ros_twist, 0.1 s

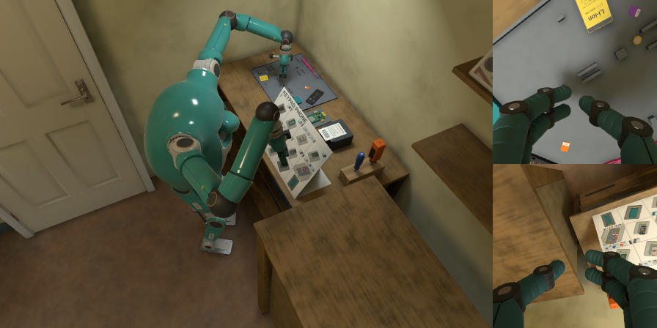R 391 -256 1236, 26 2 -97, -23 97 -4, 22, tips 0 -20 145, 12 19 146, -12 19 147. L 361 573 892, 0 0 -100, 8 100 0, 8, tips 0 13 146, 12 -12 146, -12 -12 146. Base. Camera 379 -1019 2275, -9 57 -82, 99 11 -3

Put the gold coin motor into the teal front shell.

right_twist: {linear: {x: 0.000, y: 0.000, z: 0.000}, angular: {x: 0.00, y: 0.00, z: 0.00}}
right_gripper: {position: 0.022}
right_thumb: {thumb_x: 0.000, thumb_y: 0.000, thumb_z: 0.000}
right_index: {index_x: 0.000, index_y: 0.000, index_z: 0.000}
right_middle: {middle_x: 0.000, middle_y: 0.000, middle_z: 0.000}
left_twist: {linear: {x: -0.114, y: 0.175, z: -0.004}, angular: {x: -0.01, y: -0.02, z: 1.51}}
left_gripper: {position: 0.009}
left_thumb: {thumb_x: 0.000, thumb_y: 0.000, thumb_z: 0.000}
left_index: {index_x: 0.000, index_y: 0.000, index_z: 0.000}
left_middle: {middle_x: 0.000, middle_y: 0.000, middle_z: 0.000}
cmd_vel: {linear: {x: 0.000, y: 0.000}, angular: {z: 0.00}}
